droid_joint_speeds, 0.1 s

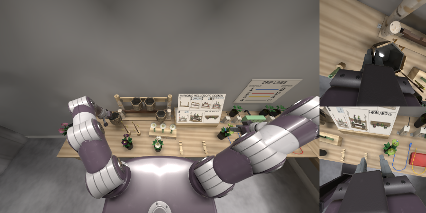R joints 63 40 5 106 -125 -37 51, 349 -509 1154, 47 16 -87, 32 -95 0, 40. L joints 33 59 26 66 42 14 -61, 532 447 999, 36 4 -93, 19 -98 3, 11. Torso joints 940. Base. Head 0 52. Camera 18 1 1809, 62 0 -79, 0 -100 0

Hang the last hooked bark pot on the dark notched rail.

[0.00, -0.01, 0.00, 0.01, 0.01, 0.00, -0.01, 0.57, -0.44, -0.37, 0.44, 0.16, 0.59, -0.53, 0.39, 1.00, 0.000, 0.000, 0.000, 0.00, 0.00, 0.00]
